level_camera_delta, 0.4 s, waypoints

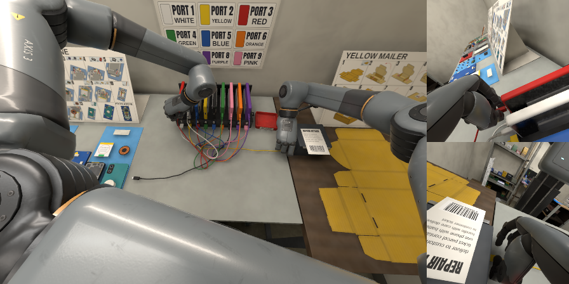R 291 554 321, 17 98 -9, -30 -4 -95, 8, tips 17 29 107, 25 64 109, 6 44 75, -13 40 66. L -141 489 439, -2 98 17, 100 1 10, 0, tips 15 -40 123, 24 -56 125, 6 -50 124, -14 -43 56. Base. Head 18 58. Camera 578, 0 84 54, 100 0 0

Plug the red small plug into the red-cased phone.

R501501501500500500499t500500500i500500500m500500500r500500499 L501500513501500500500t506470485i498520491m500513493r500500500 B500500500 E500500
